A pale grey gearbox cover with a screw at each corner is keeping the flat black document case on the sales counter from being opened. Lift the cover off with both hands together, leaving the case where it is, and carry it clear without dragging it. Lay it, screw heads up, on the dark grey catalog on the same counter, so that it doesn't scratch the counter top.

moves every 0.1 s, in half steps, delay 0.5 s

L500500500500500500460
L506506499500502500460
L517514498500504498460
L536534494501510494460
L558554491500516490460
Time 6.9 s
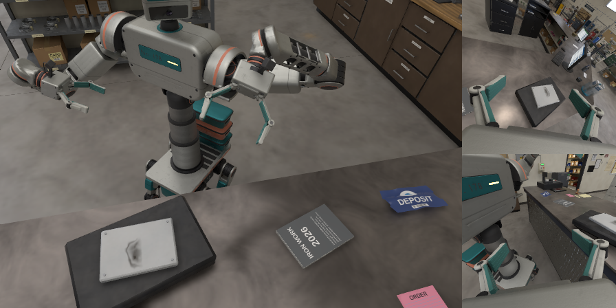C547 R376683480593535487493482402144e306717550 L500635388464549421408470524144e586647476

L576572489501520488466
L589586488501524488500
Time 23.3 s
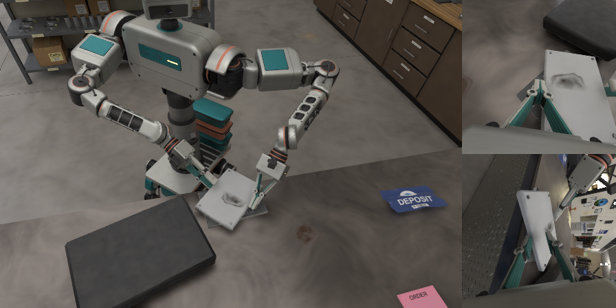C547 R484729421574546451538411474036e362679489 L523732399458571443421502561000e593668507

R481478520502500502510 L510512492
R482462523505500507522e482434496 L510520494
R486444527508500512500 L502530498
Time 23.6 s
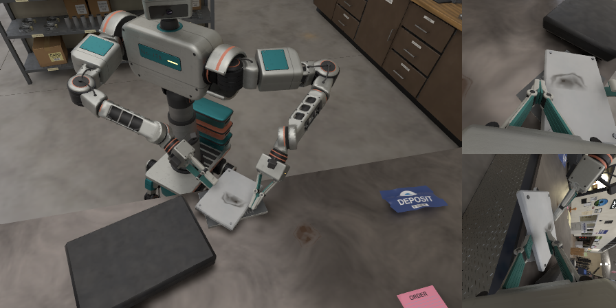C547 R484729421574546450538411474035e361680489 L523732399458571443421502561000e593668507

R484434535511500515540 L502532498
R482432541512500517540 L502534498
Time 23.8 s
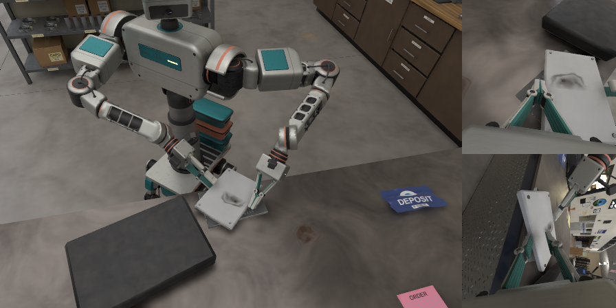C547 R483729422574544450537410475034e359682490 L523732399456571444422501562000e593669507

R480436545514500520540e493380511 L505534497
R479444548512500519540e491404514 L512534492
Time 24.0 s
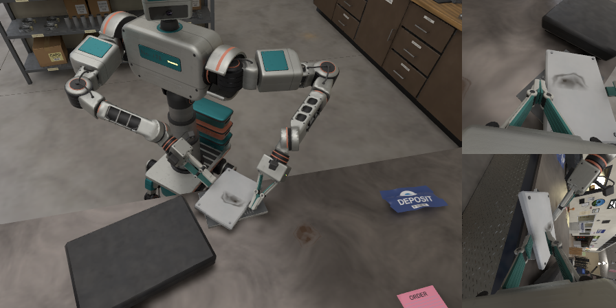C547 R481727424574545450537411475034e357679489 L524733398456571445422500563000e593669507

R478452550512498517540e484432515 L524534487
R482464543509498512519e480454514 L542534477
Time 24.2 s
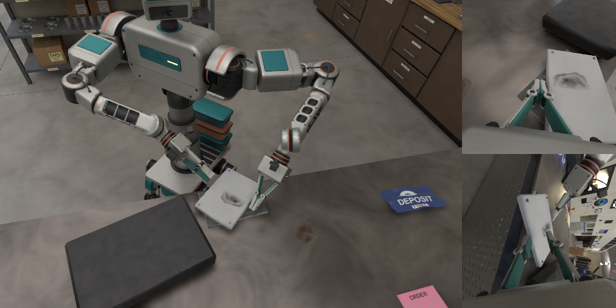C547 R480722427572548451540412473060e356669489 L524733398455570444422501563000e593669507

R487476532508498510500e487464511 L566534464
R496488518e494478507 L576534462
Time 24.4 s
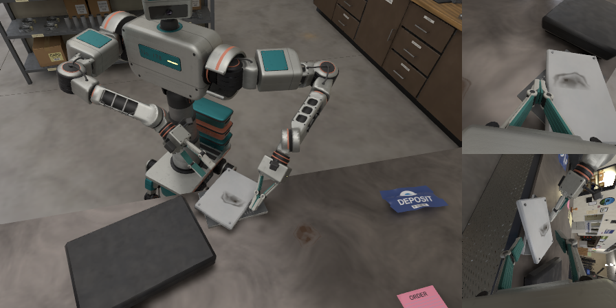C547 R478716430570553452544415470092e356658490 L524733398455569443422501563000e593669507

R499494506e497488503 L590534455
Re500498500 L595534454
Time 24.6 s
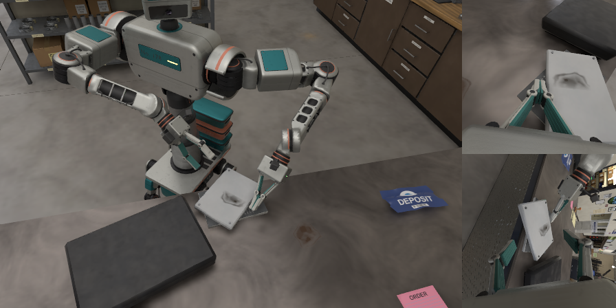C547 R476711435567559454549419467132e355652491 L524733398454569443423501563000e592670507

R503502495502500500500 L597534452
L599534453
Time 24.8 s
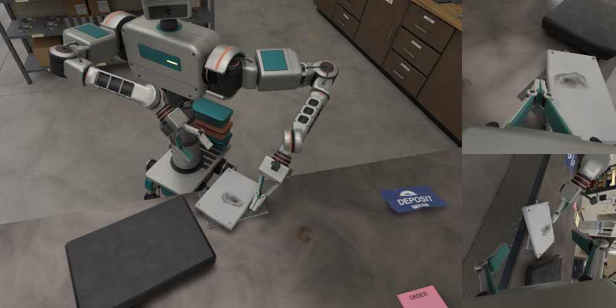C547 R474707439565562456551422465144e353649492 L526733397454569444423500564000e593670507

L599534453e499514469
L599534453e499514469
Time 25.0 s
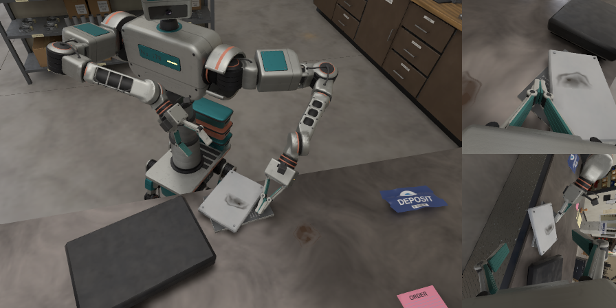C547 R473706441564564457553423465144e353647492 L532733394453568444423500564000e592671506

L597534452505494495500e498516465
L597534452
